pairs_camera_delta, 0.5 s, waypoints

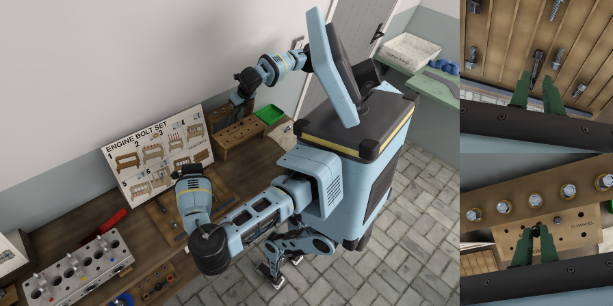R 32 -196 1216, -24 46 85, 77 -44 46, 13. L -141 202 1063, -6 64 77, 68 -53 50, 21. Base. Camera 1002, 7 -65 -76

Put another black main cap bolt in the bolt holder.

R: position x=+3 y=+17 z=+12 rotation rx=+0.5 ry=-0.2 rz=-0.5 grip=-13 | L: position x=-8 y=+8 z=+16 rotation rx=+0.0 ry=-0.1 rz=-0.2 | base forward=+0 left=+0 turn_left=+0.0
